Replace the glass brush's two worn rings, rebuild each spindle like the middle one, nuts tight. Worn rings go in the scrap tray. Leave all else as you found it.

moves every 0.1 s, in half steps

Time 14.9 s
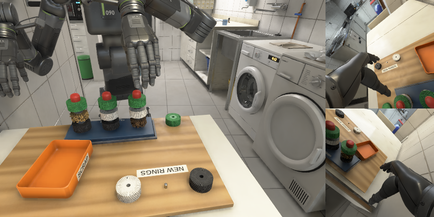C530 R390559389500600500531500405096t515488623i521606624m504606625r487607622l472604602e360563464 L484541364500600500469500595096t515512623i521394624m504394625r487393622l472396602e535519434

R502498502 L502498502
B500504499
B499513497
B498526493
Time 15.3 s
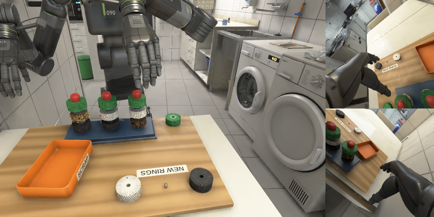C530 R391560390501600500530500405096t515488623i521606624m504606625r487607622l472604602e362563465 L486541364501600500470500595096t515512623i521394624m504394625r487393622l472396602e537519435

B497538490
B496549487
B496558485
B496562484
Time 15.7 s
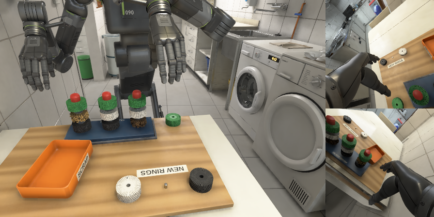C530 R409559402500600500527500404096t515488623i521606624m504606625r487607622l472604602e380563476 L503541372500600500474500596096t515512623i521394624m504394625r487393622l472396602e554519439

B496563484
B496563484
B496559484
B496553486
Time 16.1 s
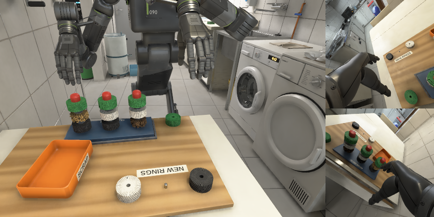C530 R427559412500600500522500403096t515488623i521606624m504606625r487607622l472604602e404563489 L519541378500600500478500597096t515512623i521394624m504394625r487393622l472396602e576519444

B497544488
B497533492
B498520495
B499507498
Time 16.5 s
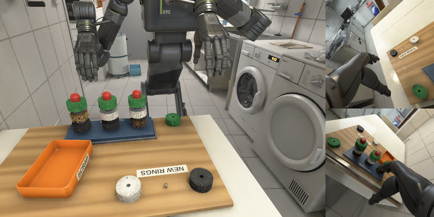C530 R440559419500600500520500402096t515488623i521606624m504606625r487607622l472604602e418563496 L531541383500600500480500598096t515512623i521394624m504394625r487393622l472396602e588519446

hold
hold
R500498500
hold
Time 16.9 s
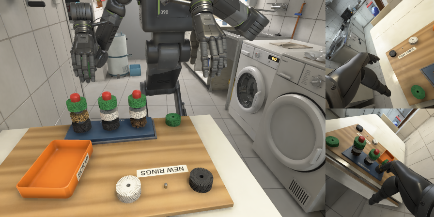C530 R438559418501600500520500402096t515488623i521606624m504606625r487607622l472604602e418563496 L529541382500600500480500598096t515512623i521394624m504394625r487393622l472396602e588519446

hold
hold
hold
hold
